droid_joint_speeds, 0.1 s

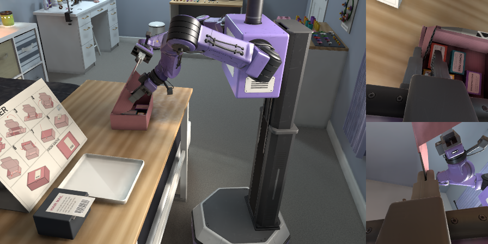R joints 61 71 104 96 16 -71 64, 506 -190 247, 9 100 0, -85 8 -52, 2. L joints 117 13 51 115 -113 -72 139, 527 10 152, 74 -7 -67, -6 -100 3, 18. Torso joints 763. Base. Camera 397 1258 750, -6 -86 -50, -100 6 1

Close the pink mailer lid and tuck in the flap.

[0.00, 0.00, 0.00, 0.00, 0.00, 0.00, 0.00, 0.99, 0.15, 0.09, 0.08, 0.12, 0.33, 0.06, -0.22, 0.81, 0.001, 0.000, 0.000, 0.00]
